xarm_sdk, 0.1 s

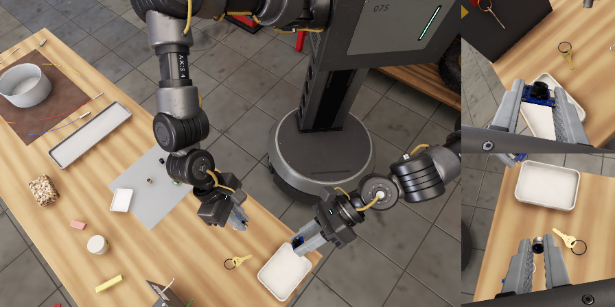R 566 -428 139, 32 44 -84, 91 -40 14, 13. L 621 -300 121, 38 -78 -50, -81 -2 -59, 31. Camera 759 -419 819, -49 -4 -87, 4 100 -6
right.set_servo_cartesian([565.9, -428.0, 139.4, 170.4, -31.9, 71.4])
right.set_gripper_position(102)
left.set_servo_cartesian([620.7, -300.0, 120.9, -130.3, -39.5, -125.6])
left.set_gripper_position(242)

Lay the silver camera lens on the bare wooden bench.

right.set_servo_cartesian([556.3, -463.4, 127.8, 183.4, -25.7, 45.2])
right.set_gripper_position(72)
left.set_servo_cartesian([620.7, -299.9, 121.0, -130.2, -39.5, -125.8])
left.set_gripper_position(166)
